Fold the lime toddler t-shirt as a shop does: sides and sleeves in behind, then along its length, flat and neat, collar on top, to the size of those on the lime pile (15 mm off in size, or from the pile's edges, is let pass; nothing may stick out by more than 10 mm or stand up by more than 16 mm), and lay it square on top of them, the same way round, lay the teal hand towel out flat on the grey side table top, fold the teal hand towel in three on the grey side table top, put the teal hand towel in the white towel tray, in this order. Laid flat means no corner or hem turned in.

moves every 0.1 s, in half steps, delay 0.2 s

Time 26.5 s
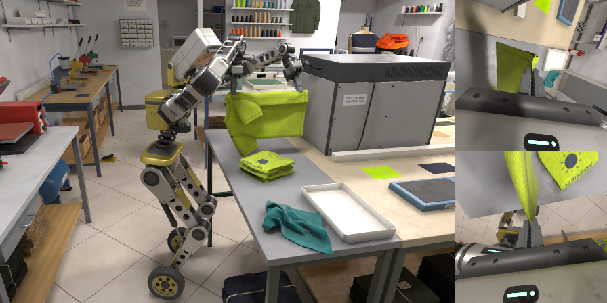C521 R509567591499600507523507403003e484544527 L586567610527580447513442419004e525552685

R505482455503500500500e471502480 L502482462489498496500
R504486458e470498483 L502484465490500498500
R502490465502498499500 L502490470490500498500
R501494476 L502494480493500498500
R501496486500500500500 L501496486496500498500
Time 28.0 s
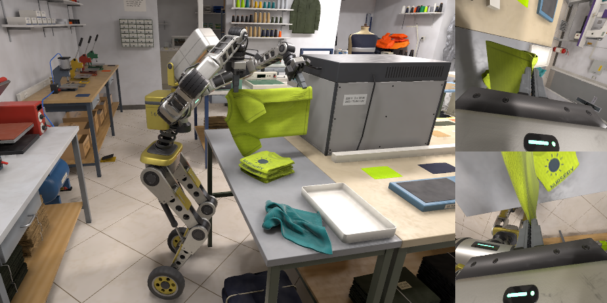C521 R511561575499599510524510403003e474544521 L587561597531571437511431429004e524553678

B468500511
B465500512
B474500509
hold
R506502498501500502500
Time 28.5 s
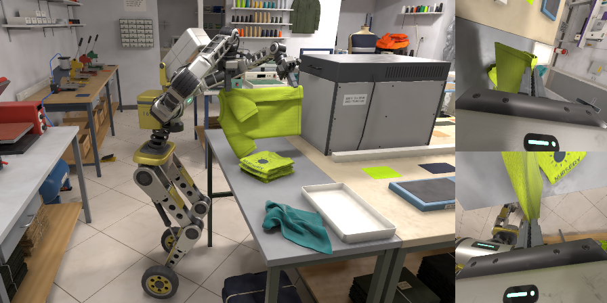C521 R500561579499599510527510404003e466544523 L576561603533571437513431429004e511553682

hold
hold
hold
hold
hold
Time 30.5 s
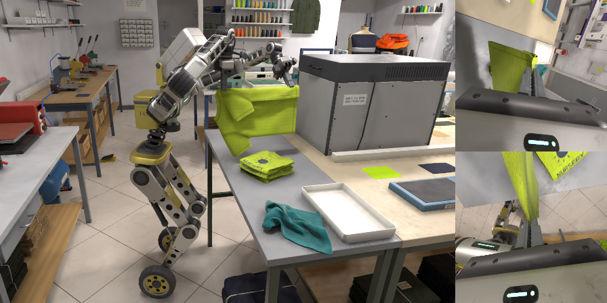C521 R499561579499599510527510404003e464544523 L575561604533571438514431429004e509553683

hold
hold
hold
hold
hold
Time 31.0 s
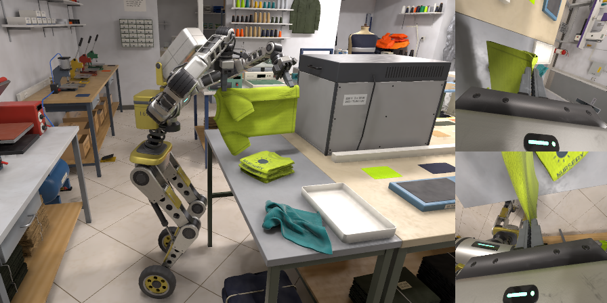C521 R499561579499599510527510404003e464544523 L575561604533571438514431429004e509553683

hold
hold
hold
R500502497 L500502497
R499506493e489498496 L499506496
R500514487497500500500e484498493 L499514493498500501500
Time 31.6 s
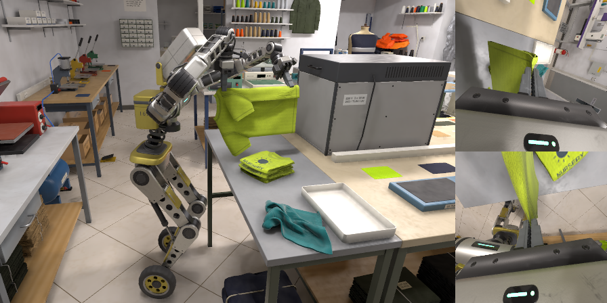C521 R499561579499599510527510404003e464544523 L574561604533571438514431429004e509553683

R500520487496500498500e485500491 L499520493498500504500
R501526492494500499500 L499526493
R499530498493500501500 L499530496500500503500
R496536511492502499500 L500534503501502502500
R494538521492502499500 L499538508
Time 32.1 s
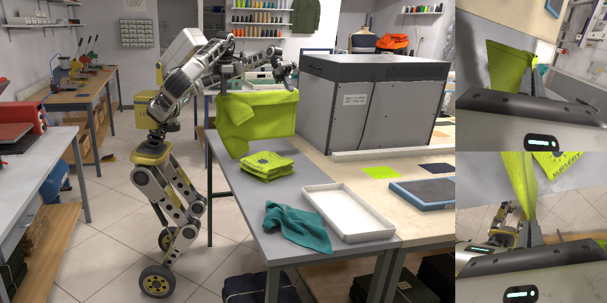C521 R499567577499600506527506404003e461545521 L574567602532571437515431429004e510556684

R492538528492502499500 L497538513502504499500
R492538532492502499500 L497538515503504500500
R492536532493502498500 L497536515503504500500
R492534532494502499500 L497536518503502500500
R492534535494502499500 L495536522503502500500
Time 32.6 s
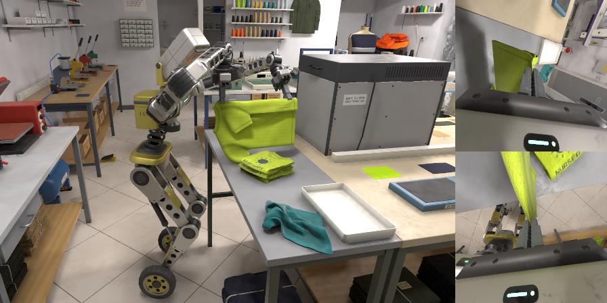C521 R497578584501600498525498403003e465544524 L574577605529572438513432427004e512561690

R493536536494502499500 L495536525503502500500e501510533
R492536535494502499500 L494536528503502500500
R491536536494502499500e517484527 L494534528503502500500
R492536538493502498500 L494536528503502500500
R492536538 L494538531504502502500
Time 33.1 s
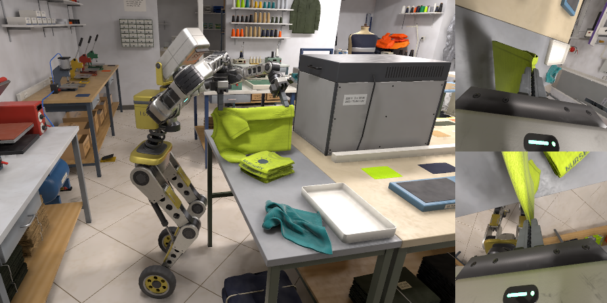C521 R495586593501600493523493403003e469542529 L572586611528574439512434426004e512564697

R491538536496500498500 L494540533504500505500
R491540536494500499500 L492540535504500505500
R490540539494500499500e534500542 L492540538504500502500
R492540540494500499500e535502543 L492540540504500502500
R492538540496500498500 L492540540505500503500
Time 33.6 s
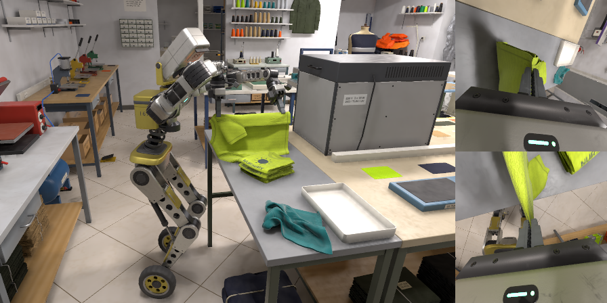C521 R492597603503599487522487403003e476539538 L570597620526577441513437423004e512569706

R490540539496500498500 L492540540505500503500
R490540539493500498500 L490540542
R492540540494500499500 L490540542503502503500e486512537
R492540540494500499500 L491540543505502503500
R492540538496500498500 L492540540505500503500
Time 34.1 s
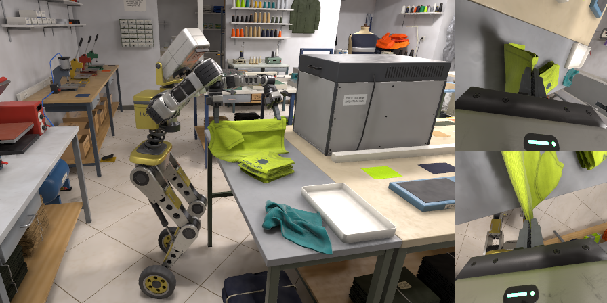C521 R490608614504598482522481404003e484539552 L568608631524579444514440421004e509574716

R492542540496500498500 L490542542505500503500
R492542540494500499500 L490542542
R490540542 L490542542503500503500
R490542542497500500500 L490542542504500505500
R490544542497500500500 L490542542504500502500
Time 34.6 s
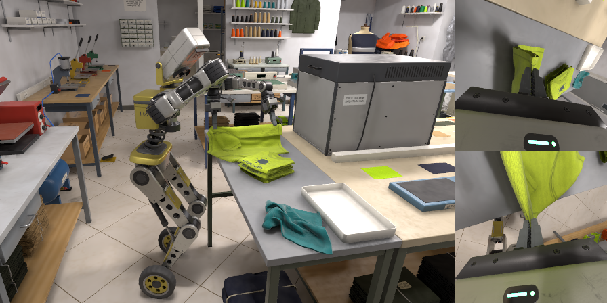C521 R488619625505597477521476405003e491541568 L565619642522582447515444419004e506578724

R491544543496500498500e507514566 L491544543504500502500
R491542543 L491544543504500502500
R490540542497500500500 L490542542503500503500
R490538539497500500500 L492538540503500503500
R492536538496498498500 L493536539504500502500
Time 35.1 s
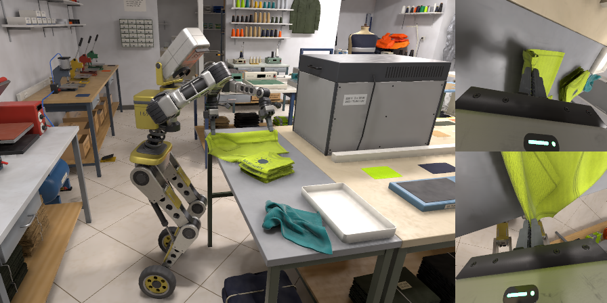C521 R485632638505596474521473406003e494547589 L562632655520584450517447417004e500584733

R491532536 L491532536504500502500e487500519
R491528533 L491528533504500502500e486500514
R494522528500500500500 L496520529
R496516524e503520526 L496518524503500503500
R495512517e507522515 L497512515501500502500
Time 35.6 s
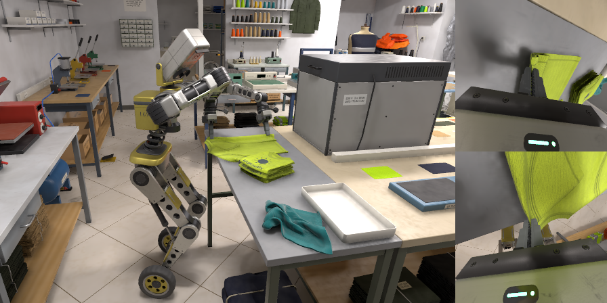C521 R483641647507596472521471407003e494553601 L560640665518586453517450415004e496586738

R498508510e508520506 L498508510
Re504512502
hold
hold
hold
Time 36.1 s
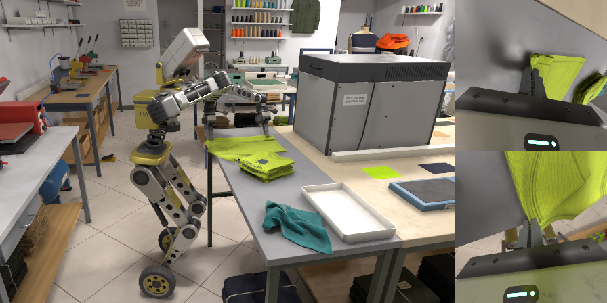C521 R482642650506596472521471407003e495557603 L560642667518586453518450415004e495586739

hold
R500500500500500500510 L500500500500500500510
R500500500500500500505 L500500500500500500505
hold
hold
R500500500500500500497 L500500500500500500497
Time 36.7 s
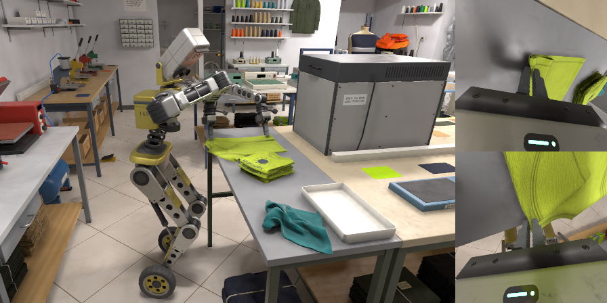C521 R482642650507596472521471407007e495557603 L560642667518586453518450415007e495586739

hold
R500500500500500500510 L500500500500500500510
hold
hold
hold
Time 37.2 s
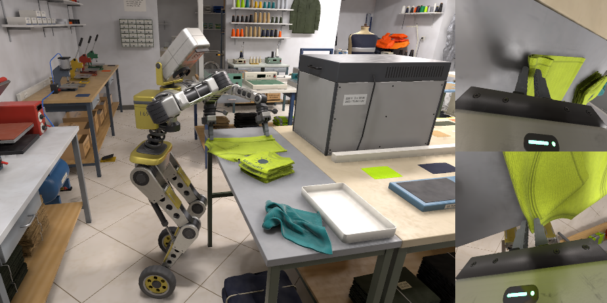C521 R482642650507596472521471407013e495557603 L560642667518586453518450415014e495586739

R500500500500500500507 L500500500500500500507
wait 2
R500498503 L500498503
R499494506503500500504 L498494507500500500504
R498488510504500502500 L497488513
R498484510504502502500 L495484517
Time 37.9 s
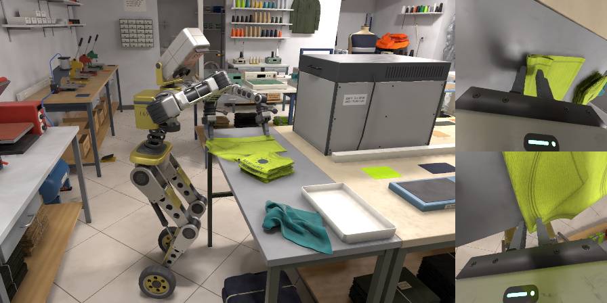C521 R482642650506596472521471407020e495557603 L560642667518587453518450415021e495586739

R498480510506502501500 L495482517
R498480510506500501503 L497480515503500500500
R498480507506500501500 L497478515504500502500
R499478506506500501500 L499476514507500502504
R500474503504500502500 L497476513507500502500
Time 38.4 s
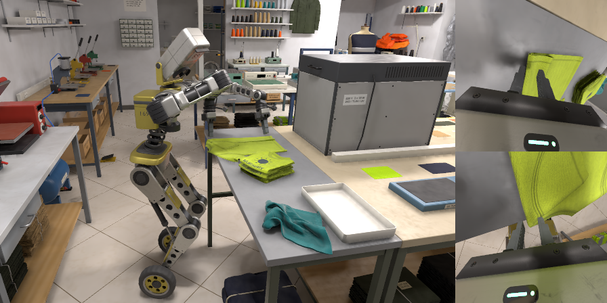C521 R481637653505597477521476405027e495555601 L559637672518587454518451414025e492584742

R500472503504500502500 L496472511507502502500
R500472503506500501500 L496470511507500502500
R498472501506500501503 L498472510507500502500
R500482500 L499484506
R500494500501500502500 L501494502
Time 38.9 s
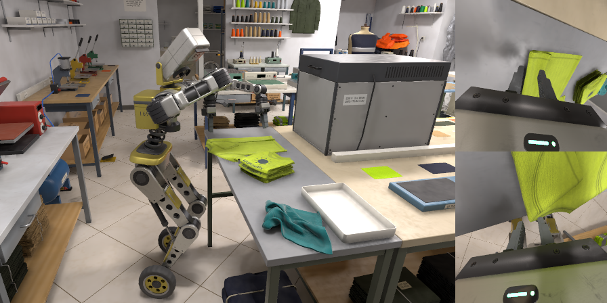C521 R481631653504598481521481404027e495552598 L558631675516590459518457412029e492581742

hold
hold
hold
hold
R507502489 L504500492503500500500
R514500476502500499500 L506500479
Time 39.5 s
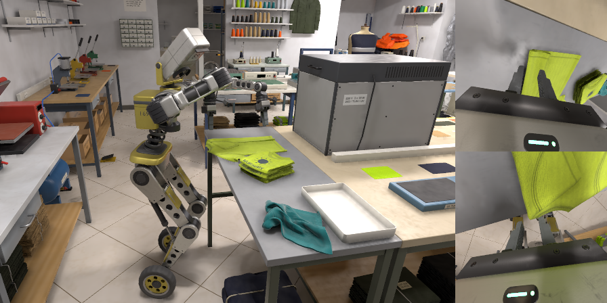C521 R481628653504598483521482404030e495552596 L558628676515591461518458411029e492580742

R526500453503500500500 L512502461507500499500
R537500434504500502497 L518502446510498500500
R545500419506500501500e508496406 L524500434512498498500
R549500414506500501500e501496396 L524502429513498497500
R547500415506500501500e495504399 L524502429514498499500
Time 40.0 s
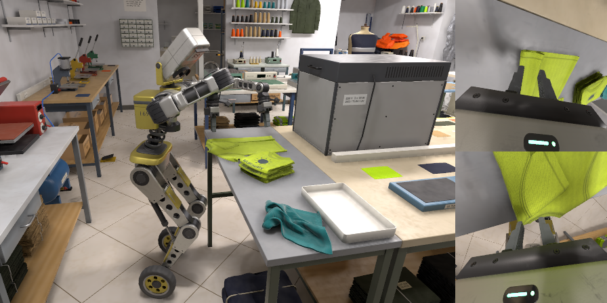C521 R486629644503599485521484404028e497552585 L560629668515592465519463409029e498579735

R547500418504500502500e490510402 L524502431514498499500
R544500421504500502500e485510409 L522502435516498497500
R540500426506500501500e479512414 L518502439515498496497
R537502431506500501500e477514421 L517502442513498497500
R535502435504498502500e476516429 L517504445514498499500
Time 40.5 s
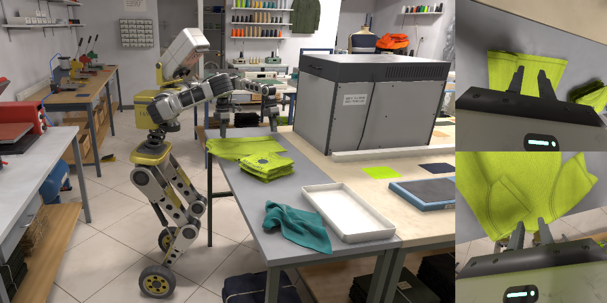C521 R499629621502599490521490403027e496553558 L567629649517596478520475405029e510575715

R533502439504500502500e475516438 L515504449514500499500
R530502442506500501500e473516445 L512506451513500497500
R527504447 L511508457512498498500
R525508451503500500500 L508510460513498500500
R523516455503500500500 L508518462510500500500
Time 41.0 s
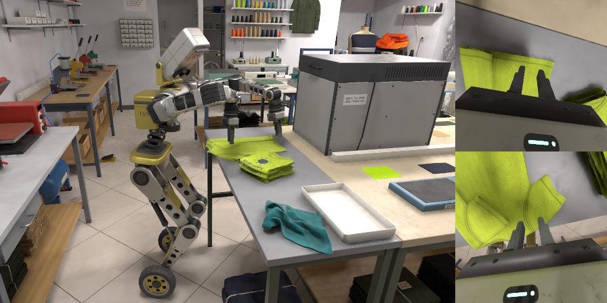C521 R509629604501600496522496403027e489557539 L571630634519598491520487403026e515574695

R521522460503500500500 L508526465508500501500
R518526468503500500500 L507528471508498501500
R514524473503500500500 L505526478508498501500
R509518482 L503520487506500501500
R505512491 L502512493
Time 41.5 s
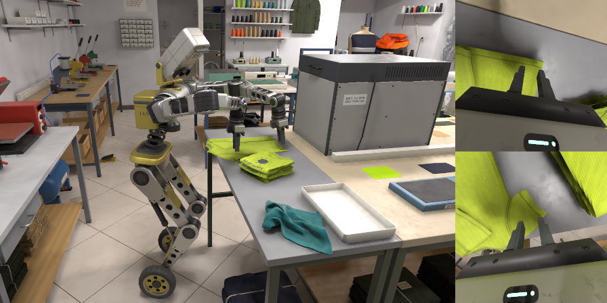C521 R515634592500600499522499403027e484563529 L573636624518598501522497402026e515577677

L502504496502500499500
hold
hold
hold
R498504501 L500504500
